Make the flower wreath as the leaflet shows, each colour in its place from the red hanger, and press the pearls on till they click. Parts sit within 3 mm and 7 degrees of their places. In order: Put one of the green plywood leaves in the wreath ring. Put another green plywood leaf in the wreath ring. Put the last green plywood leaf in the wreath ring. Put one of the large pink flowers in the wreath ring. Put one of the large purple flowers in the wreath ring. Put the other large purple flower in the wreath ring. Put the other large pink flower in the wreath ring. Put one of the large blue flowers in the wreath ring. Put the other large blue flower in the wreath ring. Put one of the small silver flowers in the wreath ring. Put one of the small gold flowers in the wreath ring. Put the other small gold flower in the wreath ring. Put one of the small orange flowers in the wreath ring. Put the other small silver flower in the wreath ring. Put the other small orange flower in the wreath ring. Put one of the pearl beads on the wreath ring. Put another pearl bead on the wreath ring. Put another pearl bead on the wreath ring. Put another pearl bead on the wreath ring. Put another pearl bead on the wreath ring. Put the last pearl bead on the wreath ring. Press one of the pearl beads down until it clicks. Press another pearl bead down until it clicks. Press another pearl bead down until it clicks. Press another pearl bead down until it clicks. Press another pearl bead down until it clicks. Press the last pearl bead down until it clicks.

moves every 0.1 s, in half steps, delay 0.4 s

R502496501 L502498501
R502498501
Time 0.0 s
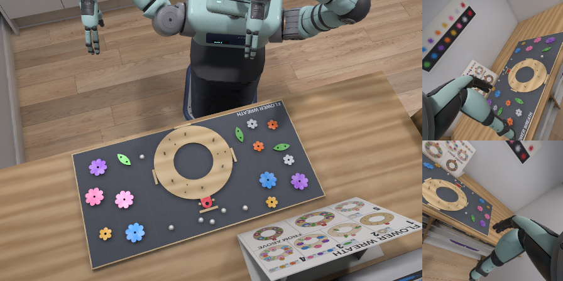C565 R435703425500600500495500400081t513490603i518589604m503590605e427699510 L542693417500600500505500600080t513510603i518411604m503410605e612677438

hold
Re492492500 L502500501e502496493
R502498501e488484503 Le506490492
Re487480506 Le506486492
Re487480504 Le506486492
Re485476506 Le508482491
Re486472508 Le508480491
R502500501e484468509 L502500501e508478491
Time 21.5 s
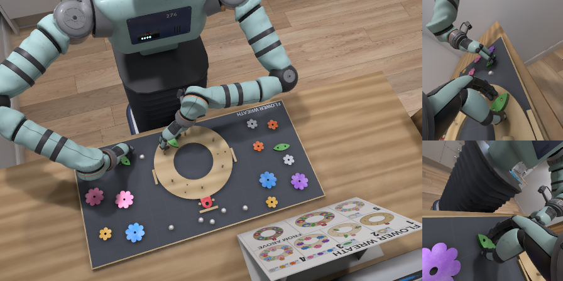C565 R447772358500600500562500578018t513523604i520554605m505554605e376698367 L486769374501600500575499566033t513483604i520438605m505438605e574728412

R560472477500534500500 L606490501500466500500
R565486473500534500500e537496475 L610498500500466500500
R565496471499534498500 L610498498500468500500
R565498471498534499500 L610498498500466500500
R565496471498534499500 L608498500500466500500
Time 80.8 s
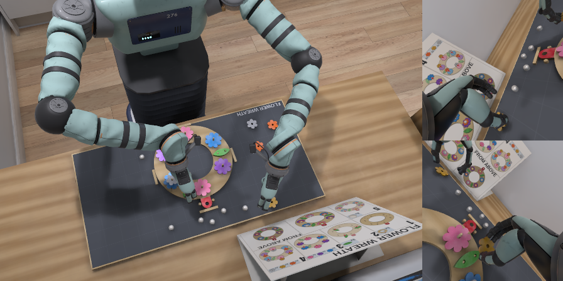C565 R503759330500600500534500406027t512517604i520556606m505556605e427684353 L561761325499600500515500599045t513490605i520432606m505432605e588713418

hold
R499498502
hold
hold
R496496499 L494496500
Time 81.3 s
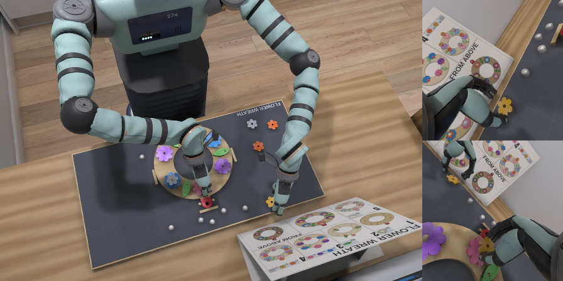C565 R512762334500600500531500405027t512517604i520556606m505556605e437687355 L568767323500600500505500600045t513490605i520432606m505432605e587716418

hold
R496498501
hold
hold
hold
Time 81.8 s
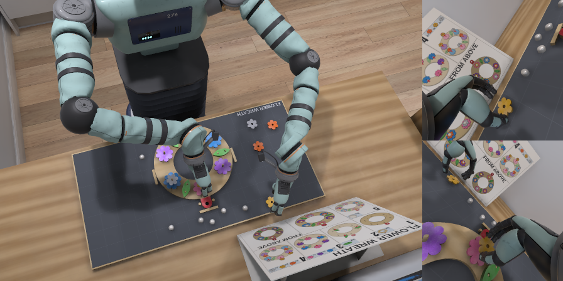C565 R512763334500600500531500405027t512517604i520556606m505556605e436687355 L568767323500600500505500600045t513490605i520432606m505432605e587716418

R498498501500504500500 L497500503
R499500498500508500500 L497504503
R500504500500506500500t503517496 L497506503
R499508502 L499506502
R496508501 L499506502
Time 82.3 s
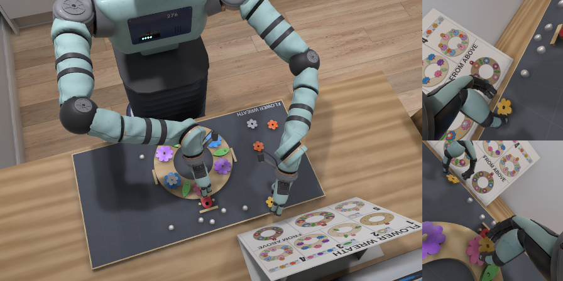C565 R512763334500600500530500405027t512517604i520556606m505556605e436688355 L568767323500600500505500600045t513490605i520432606m505432605e587716418

R496508501 L499506502
R499508502 L499506502
R499508502 L499506502
R498508501 L498506501
R498508501 L496506501
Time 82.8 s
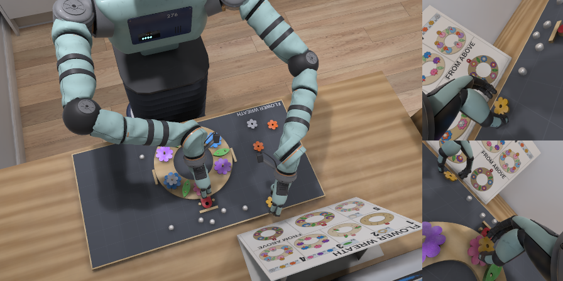C565 R512765334500600500527500404027t513516605i520556606m505556605e438689355 L568770323500600500506500600045t513490605i520432606m505432605e586717418

R499504502 L497502503
Rt500518496i499490497
hold
Li500501500
Rt501515497i498492498m500493498 Lt500498500i500502500m500502500
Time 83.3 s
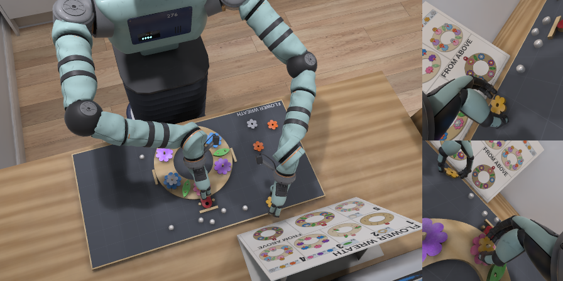C565 R512768334500600500527500404027t514516605i520556606m505556605e438691355 L568773323500600500505500600045t513490605i520432606m505432605e586718418

Rt501506499i499497499m500497499 Lt500495500i500505500m500505500
Rt501500500i500501500m500500499 Lt500495500m500505500
Rt500499500m500501500 Lt500495500i500506500m500505500
Rt500499500i500502500m500502500 Lt500496500i500506500m500505500
Rt500498500i500502500m500502500 Lt500496500i500507500m500505500
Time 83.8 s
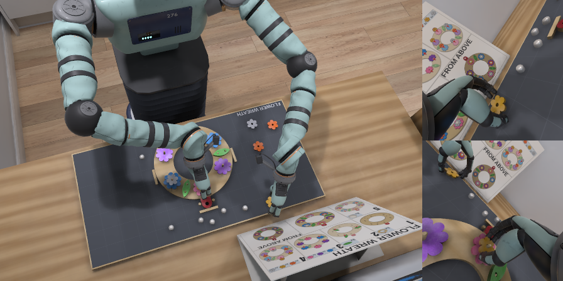C565 R512768334500600500527500404027t512516604i520555605m506556605e438691355 L568773323500600500506500600044t513489605i520432606m505432605e586718418

Rt500496500i500505500m500505500 Lt500496500i500507500m500505500
Rt500495500i500510500m500507500 Lt500501500i499508499m500501500
Rt500498500i500510500 Lt500501500i499509499
Ri500504500 Lt500494499i499504499m500503499
Rt500503500i500499500 Lt501486497i499505498m500506498
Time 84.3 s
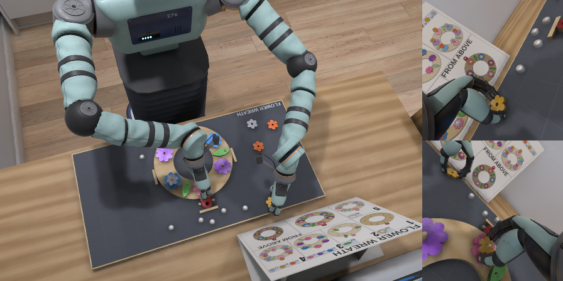C565 R512768334500600500527500404032t513513605i520558605m506559605e438691355 L568773323500600500505500600031t513483605i521439606m505440606e586718418

Lt502480495i499508497m500508497
hold
R498484501 L499484502i499509498
R498466501 L497466503500498500500
R499460490500490500500 L486446510500494500500
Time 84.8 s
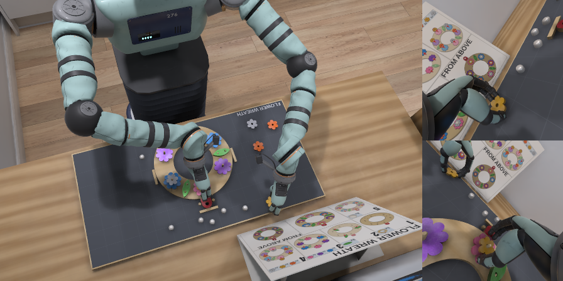C565 R512768334500600500527500404041t513512605i521566606m506565605e438691355 L568773323500600500506500600027t513482604i520442605m505442605e586718418

R502460472500478500500 L474434520500488500500
R506470457499470498500 L454448534500484500500
R509484443499468498500 L435470548500484500500
R510492439500468500500 L424486555500482500500e505496505
R509496437500468500500 L423494557501482502500
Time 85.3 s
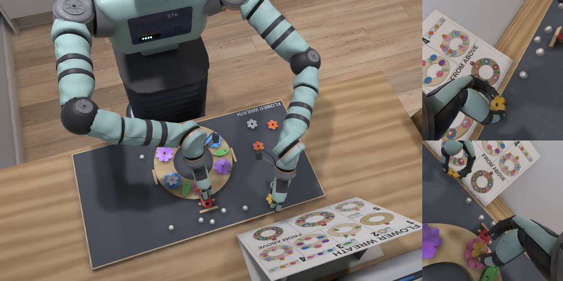C565 R513762332499600500532500405039t513513605i521565606m506565605e437688355 L566765325500600500502500600026t513481604i521442605m506442605e588716419

R512500438499466498500 L423496557502484501500
R510504441498466499500 L423498557502484501500
R506510455498474499500 L421498558502482499500
R503518474499480498500 L423500557502482499500
R499514490499488498500 L440508544500486500500
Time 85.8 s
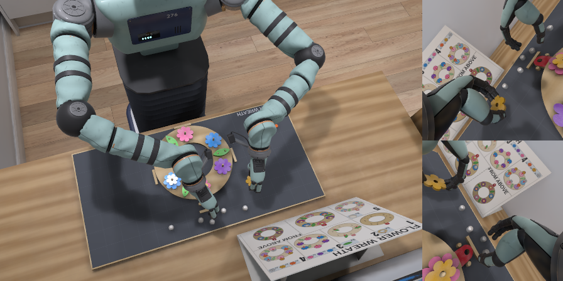C565 R516759316499600501559501420039t513513605i521565606m506565605e434690354 L548759338500600499486501599026t513481604i521442605m506442605e591713421

L460518528500490500500
L480516516
hold
hold
hold
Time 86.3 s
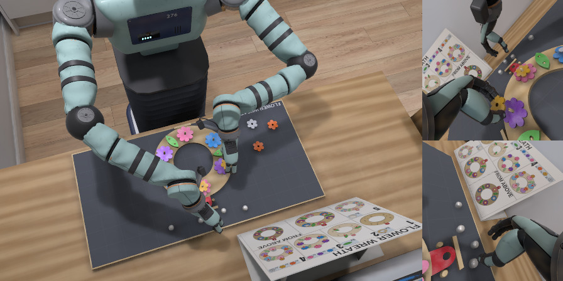C565 R517763307500600500574500433039t513513605i521565606m506565605e437698355 L530761351500600499471501596026t513481604i521442605m506442605e586717417

hold
R499496502
hold
L499500502500498500500
L498502501
L498504501
L499506502
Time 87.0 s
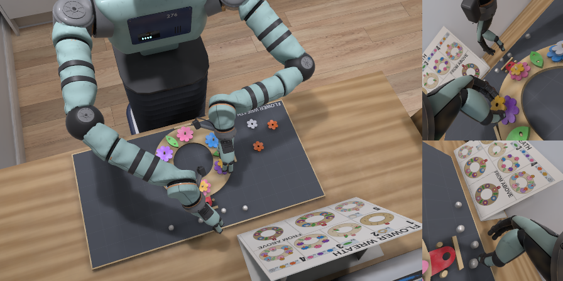C565 R518763307500600500574500432039t513513605i521565606m506565605e437698355 L529763353500600500470500595026t513481604i521442605m506442605e584719417

L499506502
L499506502
L499506502
L499506502
L499506502
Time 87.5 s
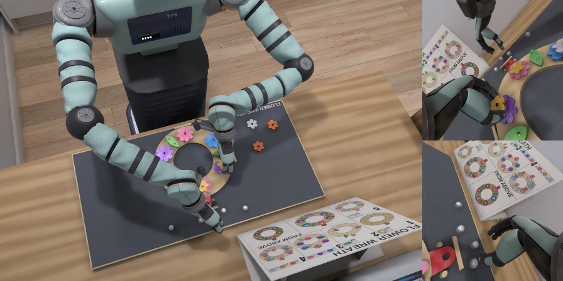C565 R518763307500600500574500432039t513513605i521565606m506565605e437698355 L529764352500600500469500595026t513481604i521442605m506442605e584720417

L498506501
L498506501
L499504502
hold
L499498502
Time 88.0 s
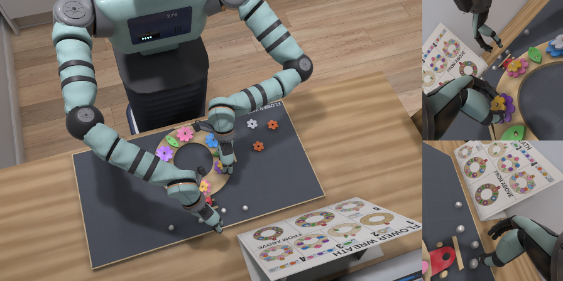C565 R518763307500600500574500432039t513513605i521565606m506565605e437698355 L529767353500600500469500595026t513481604i521442605m506442605e584722418

hold
hold
R504506505t500505500i499495500m500496500e511504503 Lt501490498i499505499m500505498
R508516506i499494500m500495500e518510505 Lt500498500i500501500m500501500
R508518506t500505500i500495500m500495500e519516507 L501496502t500501500i500499500m500499500
R508514506t500502500i500499500m500499500 Lt500501500i500498500m500499500
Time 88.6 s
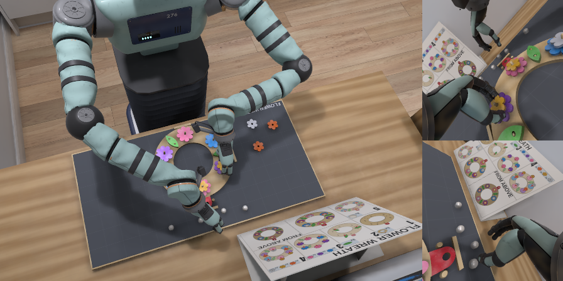C565 R518763307500600500574500432039t513513605i521565606m506565605e437698355 L528768353500600500469500595026t513481604i521442605m506442605e583723418

R506506507t500507499i500496499m500497499 L498496501t500501500i500498500m500498500
Rt500501500i500498500m500499500 Lt500502500i500497500m500497500
Rt500506498i500496499m500496499 Lt500507500i500492500m500492500
Rt500499500i500501500m500500501 L499494502
L499480502t500504500
